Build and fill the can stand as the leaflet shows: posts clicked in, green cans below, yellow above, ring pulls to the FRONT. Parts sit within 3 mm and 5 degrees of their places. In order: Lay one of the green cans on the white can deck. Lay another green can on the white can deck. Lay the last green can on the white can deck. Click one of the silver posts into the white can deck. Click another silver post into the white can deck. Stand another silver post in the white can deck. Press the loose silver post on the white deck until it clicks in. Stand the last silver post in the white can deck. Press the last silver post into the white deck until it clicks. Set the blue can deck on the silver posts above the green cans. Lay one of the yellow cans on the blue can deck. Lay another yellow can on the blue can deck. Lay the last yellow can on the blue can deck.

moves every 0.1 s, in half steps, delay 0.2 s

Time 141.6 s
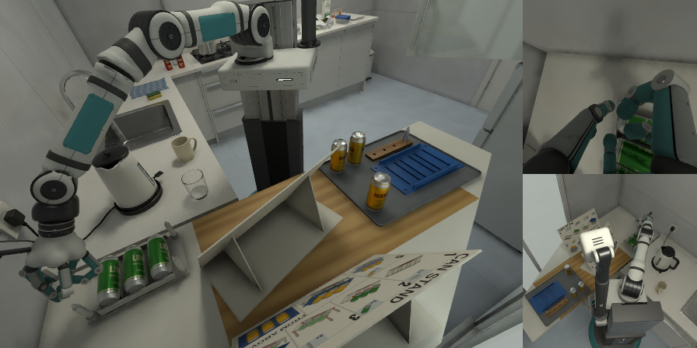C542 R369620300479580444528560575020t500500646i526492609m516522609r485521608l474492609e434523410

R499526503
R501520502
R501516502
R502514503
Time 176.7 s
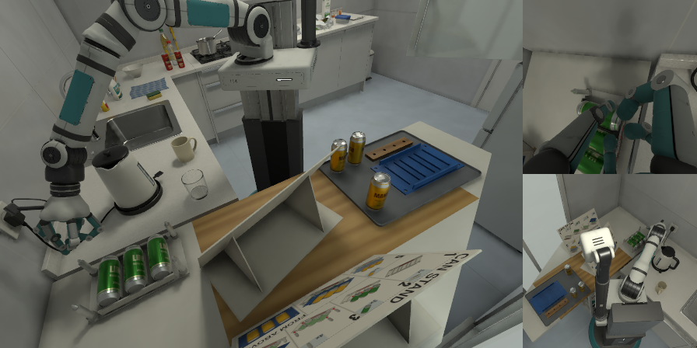C542 R354619330480580443528560575020t500500647i526492608m516522608r484522608l474491608e424507423

Rt500434506i565479531m527537538r473537538l438480532
Rt500426495i574476512m533545526r467545527l427476512
Ri556482493m524533510r476533510l444482493
Rt500473492i528491487m512517500r488517500l471491487
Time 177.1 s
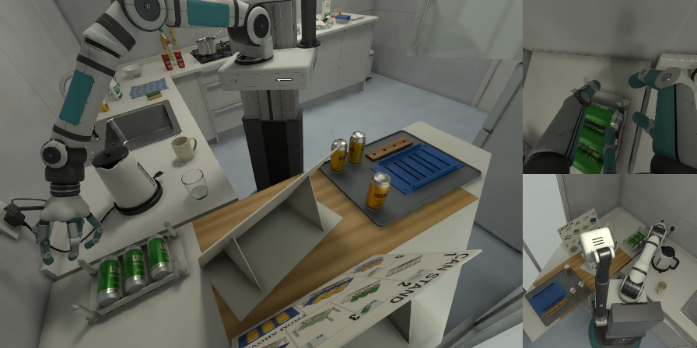C542 R354619330480580443528560575114t500437655i581474645m539553647r461554647l420474645e424507423

Rt500491496m506508498r495507498
Ri507497494m503504499l493498495
R506494503500498500500t500502499m500500499r500500499l495498496
R526482508500496500500t500506500m497496500r502496500
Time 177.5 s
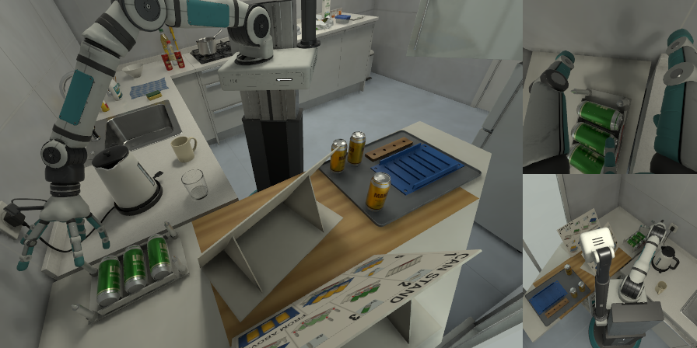C542 R354619330480580443528560575158t500411647i609465632m552572647r448571647l391465632e424507423

R549468515501490502500r503496500l499500499
R574460523503476505500t500501500m499500500r500499500
R589458529504462507500t500504501i498501502m498498501r502497501l499500499
R597460531505454509500t500499500i501500500m500499500r500499500l498499498
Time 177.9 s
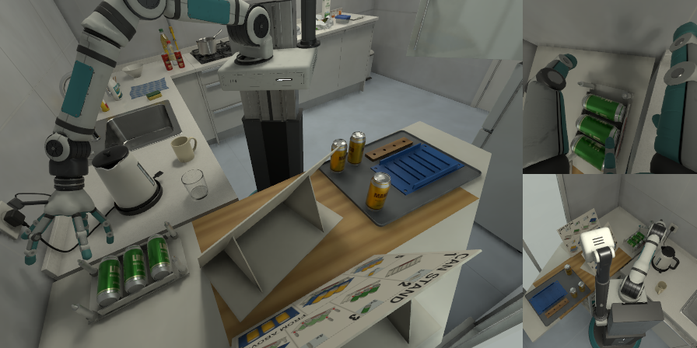C542 R363614332483580442520560578152t500416647i612463629m550568647r451568647l389464631e428498424

R600462532505450509500t500500501m500499500r501499500
R602462531505450509500t500503501i498501502m498497501r503497501l499500499
R603462529505452509500t500500499i500501500m500501500r500501500l498499498
R604464531505454509500t500503500i500500499m498498501r501498501l499500499
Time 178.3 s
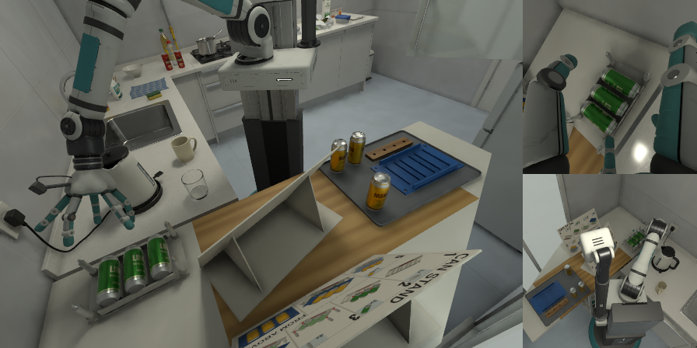C542 R384606338498581442488558581149t500417648i612464630m549567647r452566647l389464631e435484429

R604466531505454509500t500506501i498500502m497496501r503496501l502501502
R604468531504454507500t500500499i503499497m501502499r499501499l498499498
R604468531504454507500t500497499m501502499l497499497
R603468532502456508500
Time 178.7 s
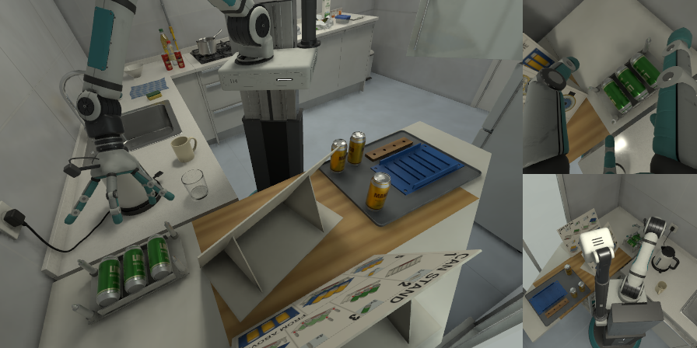C542 R409598346512584446455553572144t500421648i610464632m547566648r453564648l390464632e445473434

R604470531503458510500i502499498
R605470533503458510500
R604470531502460508500
R604472531502460508500
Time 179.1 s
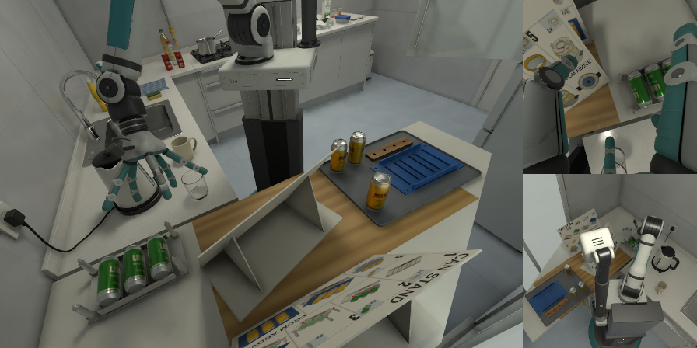C542 R429592352520586452433548557150t500417647i613463629m548567647r451567647l389464631e455464439

R604474531502462508500
R604474531502464508500
R604474531502464508500
R604476531503464510500
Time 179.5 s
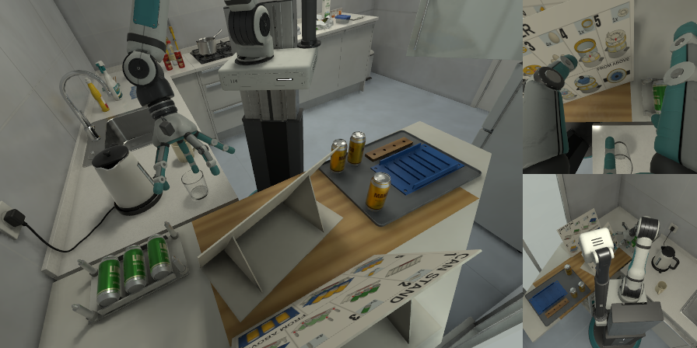C542 R451587358527588460417542537150t500417647i613463629m548567647r451567647l389464631e466457445

R603476532503466510500
R604478534502468508500
R605478533500468507500
R604480531501470509500
